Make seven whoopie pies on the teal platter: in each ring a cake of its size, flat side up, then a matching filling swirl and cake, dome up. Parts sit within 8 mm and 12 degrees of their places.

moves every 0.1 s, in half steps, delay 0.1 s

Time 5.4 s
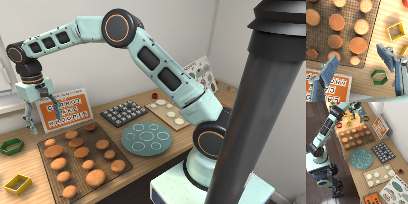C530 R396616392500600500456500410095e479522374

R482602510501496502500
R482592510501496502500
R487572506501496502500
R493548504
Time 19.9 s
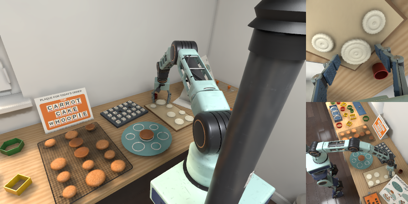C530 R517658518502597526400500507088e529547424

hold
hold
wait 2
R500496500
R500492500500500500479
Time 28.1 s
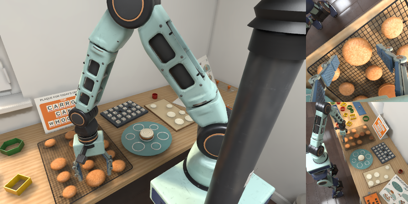C530 R448651363500600500404500472094e490503353

R500510500
R500510500
R500510500
R500512500
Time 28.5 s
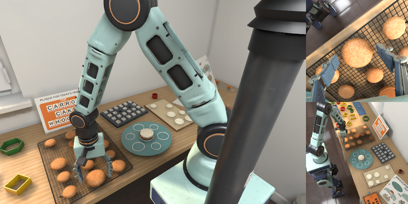C530 R448654363500600500404500472094e488505353

R498510501
R500510500
R500500500
hold
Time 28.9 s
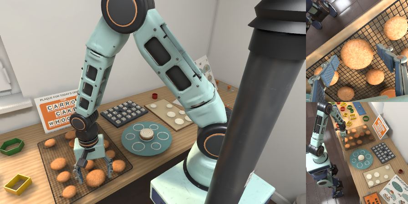C530 R448655363500600500404500472094e487506353

hold
hold
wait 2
R500496500
R500492500500500500467
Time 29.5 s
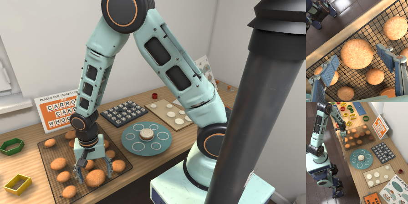C530 R447655363500600500404500472094e487506353

hold
hold
hold
hold
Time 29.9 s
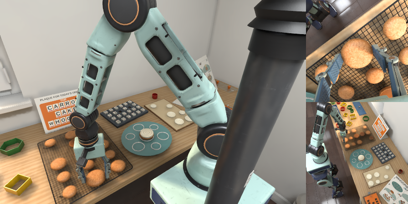C530 R448654363500600500404500472074e488505353

R500500500
hold
hold
hold
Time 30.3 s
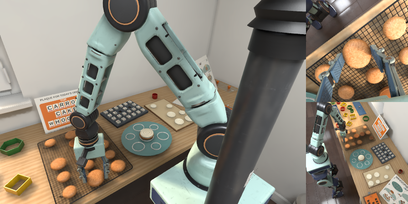C530 R448654363500600500404500472066e488505353

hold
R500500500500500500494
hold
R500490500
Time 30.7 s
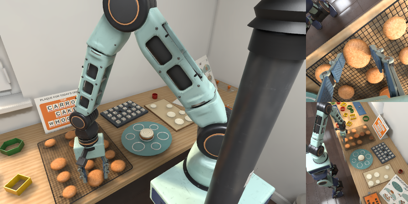C530 R448654363500600500404500472064e488505353

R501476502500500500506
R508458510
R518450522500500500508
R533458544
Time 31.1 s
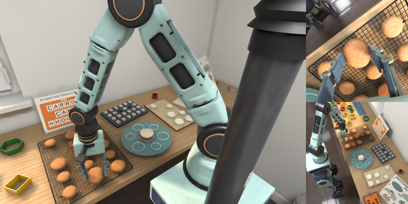C530 R448649364500600500404500472063e492502352

R548470564500500500506
R557480576
R560484581
R560488581
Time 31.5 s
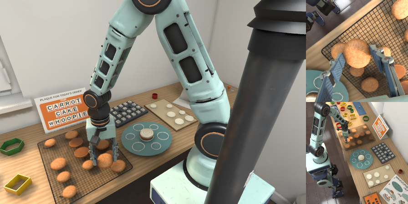C530 R457641377499600500404499472064e502497357

R560494579
R560496581501500497500
R561498583
R558504582
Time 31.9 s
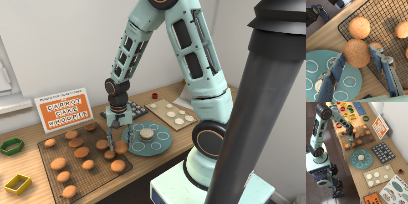C530 R470640394499600499404499471063e509495365

R558508580
R560512581
R560514581
R557518578502500499508
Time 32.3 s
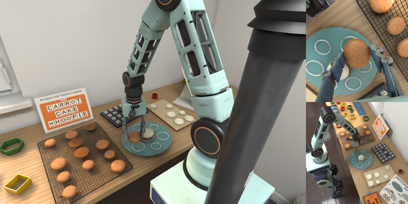C530 R483641412500600499404499471062e514497374

R555518572
R541514554
R526510536
R512504517
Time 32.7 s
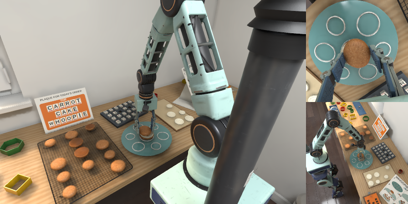C530 R494645427499600499404499471062e518501384

hold
hold
hold
R499508498
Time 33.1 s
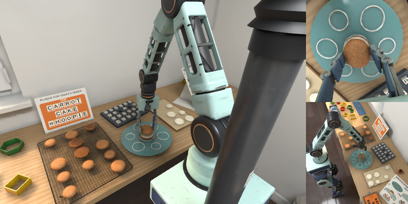C530 R496645429500600500404500471062e518502385

R501514496
R499516496
R499512498
hold
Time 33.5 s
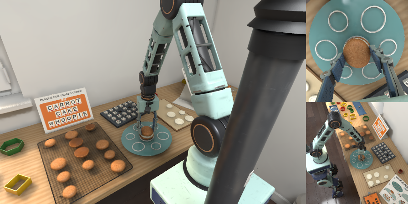C530 R496648429500600500404500471062e517503386

hold
hold
R500500500500500500522
hold
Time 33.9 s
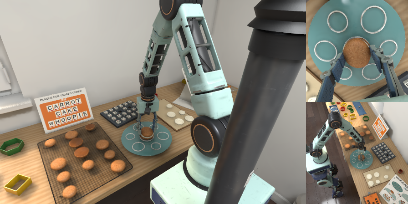C530 R496648429500600500404500471062e517503387

hold
hold
hold
hold
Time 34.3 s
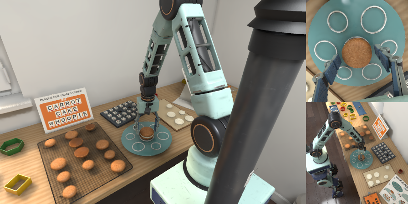C530 R496648428500600500404500471084e517503387

R500494500
R500480500
R491464499
R477450495500498500500
R452452488500494500500
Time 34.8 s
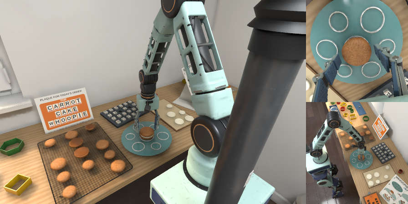C530 R495644428500600500404500471084e518501384

R423464483500490500500
R403478479500488500500
R396484477500488500500
R396486477500488500497
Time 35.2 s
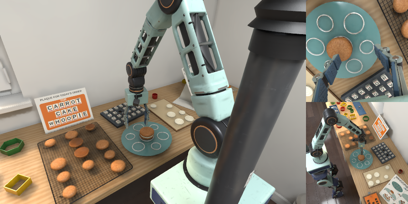C530 R480636425500600500406500465084e514499378

R395490476498488501500
R395494476498488501500
R393498476500488500500
R394504478501488502500
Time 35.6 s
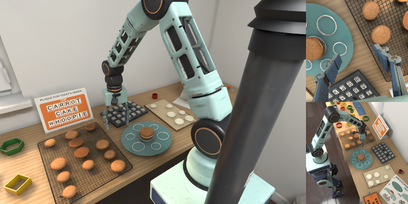C530 R457634420500600499410500457081e505503377

R391510477501486502500
R396518477501486502500
R398528477501488502500
R403536479501490502500
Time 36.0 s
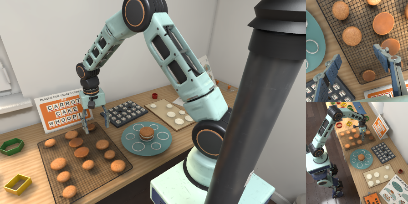C530 R434636415500600500414500448081e492511377

R407542480501490502500
R424538485501490502500
R446528488501492502500
R471516495
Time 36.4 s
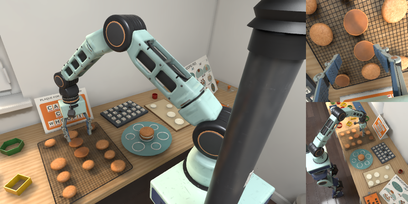C530 R415644410501600500419500442081e479524377

R489506499
hold
hold
hold
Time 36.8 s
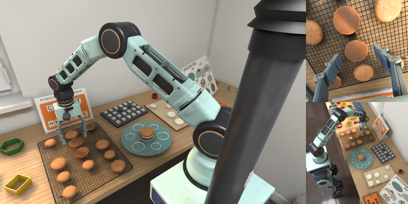C530 R411646410500600500420500441081e477527377

R500508500
R501518502
R503528501
R503530501
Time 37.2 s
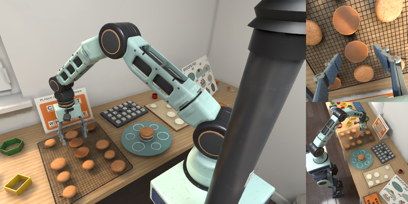C530 R411648410500600500420500441081e477528378

R501522502
R500510500
R500504500
hold
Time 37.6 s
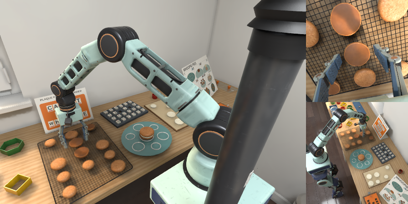C530 R411653410500600500420500441081e476530378

R500500500500500500470
hold
hold
hold
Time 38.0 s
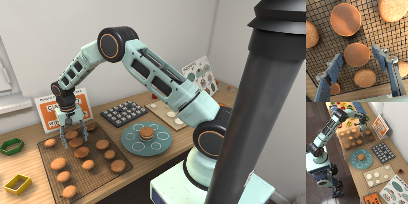C530 R411653410500600500420500441069e476530378

hold
hold
hold
hold
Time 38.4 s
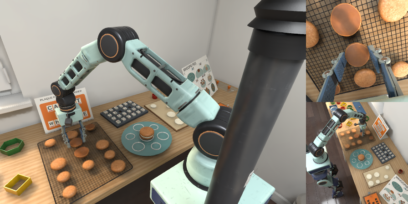C530 R411653410500600500420500441055e476530378

hold
R500488500500500500497
R503474501
R510458505
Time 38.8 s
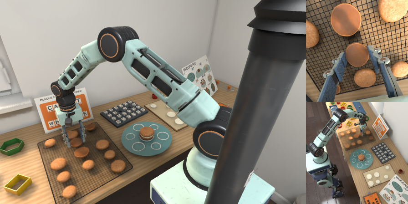C530 R411652410500600500420500441053e476530378

R523448511500502500500
R547450522500504500500
R570460534500504500500
R585468541500506500500
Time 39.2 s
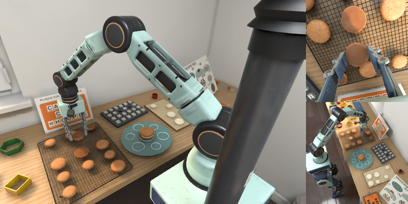C530 R417642412500600500419500442052e481522378

R590474544499506498500
R590480544499506498500
R588484545499506498500
R591490546499506498500
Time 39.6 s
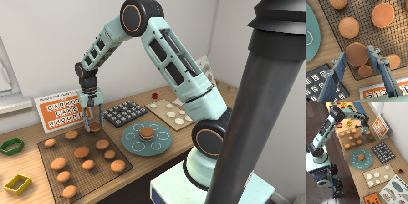C530 R435636422499600500416500445052e493512380

R591496546500506500500
R588502545500506500500
R590506542499506498500
R590510544499506498500
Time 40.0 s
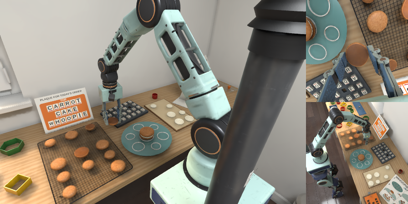C530 R455635432499600500414499449052e503507384

R588512545499506498500
R588516543499506498500
R581516541499506498500e538502527
R563514532502506499500
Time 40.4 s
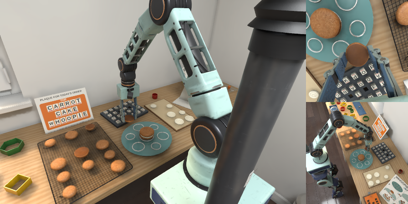C530 R474637441500600500412499453052e511506388

R540508520
R518504509
hold
R500500500
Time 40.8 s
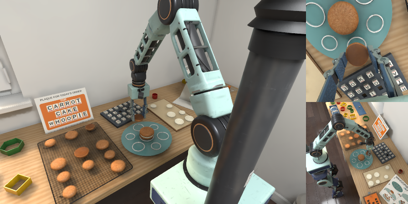C530 R484640446499600500411500455052e516507392

hold
R500500500
R500508500
R500520500
R498538501
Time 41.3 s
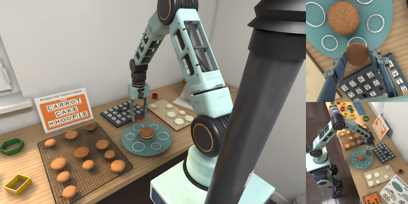C530 R484640446500600500411500455052e516507392

R498554501
R500554500
R500544500
R500526500
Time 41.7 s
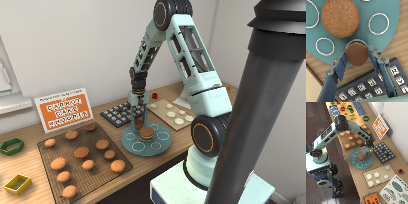C530 R484650446500600500411500455052e513512397

R500512500
R500504500
hold
hold
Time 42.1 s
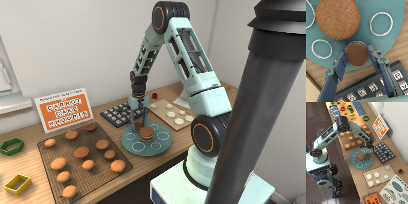C530 R484654446500600500411500455052e512514398

R500500500498500501518
hold
R500500500500500500500
hold
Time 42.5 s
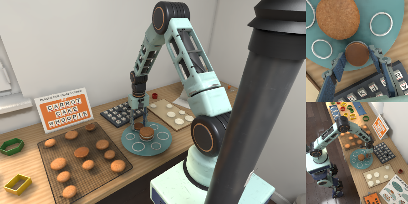C530 R484654446500600499411499455064e512515399

hold
hold
R500494500
R500480500
R498460501
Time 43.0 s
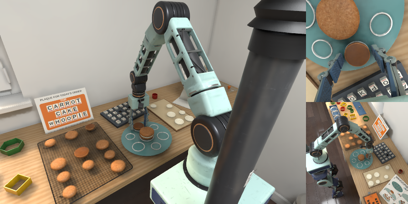C530 R484654446500600500411500455070e512514398

R496440499
R480434496500498500500
R454444494500496500500
R427460495500494500500
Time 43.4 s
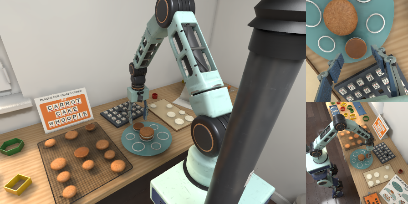C530 R482642446500600500411500455070e514508393

R410476494499494498500
R400484491500494500497
R396488490500492500500
R396494492500492500497
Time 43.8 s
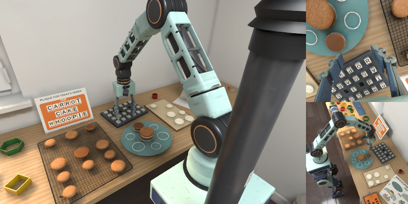C530 R464636444500600500413500451069e507510390

R399502493501492502500
R396512492501492502500
R398522491501492502500
R403534492501492502500
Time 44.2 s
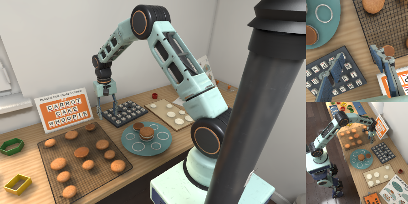C530 R441636442500600500416500446066e496518391

R406544491501492502500
R426544493501494502500
R448534496
R472518499501498502500
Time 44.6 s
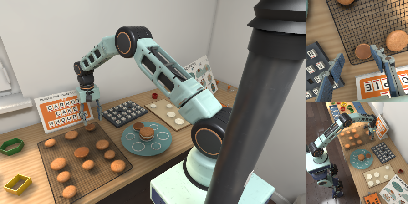C530 R422644440501600500419500441066e484533392

R490506501
hold
hold
hold
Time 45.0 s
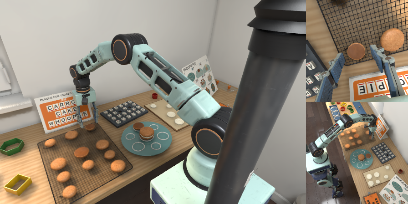C530 R418647440500600500420500441066e481537393

R501506502
R501516502
R503524501
R503526501
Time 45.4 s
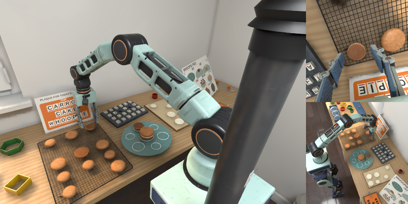C530 R418648440500600500420500440066e481537393

R501520502
R499510503
R500504500
hold
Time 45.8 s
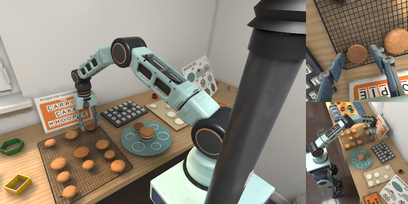C530 R419652441500600500420500441066e481540394

hold
R500498500500500500473
hold
R500500500
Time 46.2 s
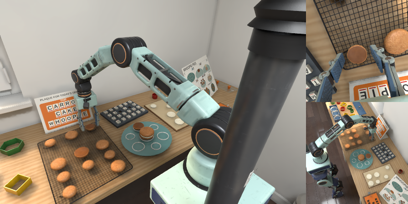C530 R419653440500600500420500441064e481540394

hold
hold
hold
hold
